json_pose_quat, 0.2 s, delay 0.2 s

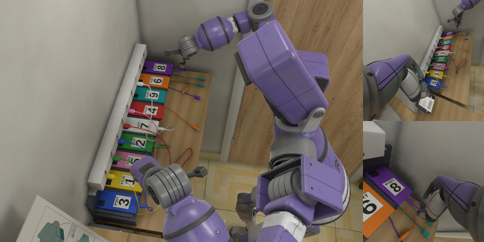R 443 -489 966, 2 2 -100, 22 -98 -2, 5, tips 20 33 107, 18 61 108, 6 44 75, -10 41 66. L 392 234 1263, 0 0 -100, -71 70 0, 5, tips 17 -32 106, 18 -62 108, 6 -43 74, -10 -41 66. Base. Camera 256 595 2078, 10 -57 -82, -98 -17 0
{"right": {"position": [0.443, -0.489, 0.966], "rotation": [0.010, -0.994, -0.111, -0.010], "gripper": 0.005, "thumb": [0.020, 0.033, 0.107], "index": [0.018, 0.061, 0.108], "middle": [0.006, 0.044, 0.075], "ring": [-0.010, 0.041, 0.066]}, "left": {"position": [0.392, 0.234, 1.263], "rotation": [0.002, 0.385, -0.923, 0.000], "gripper": 0.005, "thumb": [0.017, -0.032, 0.106], "index": [0.018, -0.062, 0.108], "middle": [0.006, -0.043, 0.074], "ring": [-0.010, -0.041, 0.066]}, "base": [0.000, 0.000, 0.000]}

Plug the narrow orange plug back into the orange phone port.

{"right": {"position": [0.427, -0.468, 0.984], "rotation": [-0.008, -0.930, -0.365, -0.041], "thumb": [0.018, 0.033, 0.107]}, "left": {"position": [0.391, 0.233, 1.263], "thumb": [0.018, -0.032, 0.107], "index": [0.017, -0.061, 0.107]}}
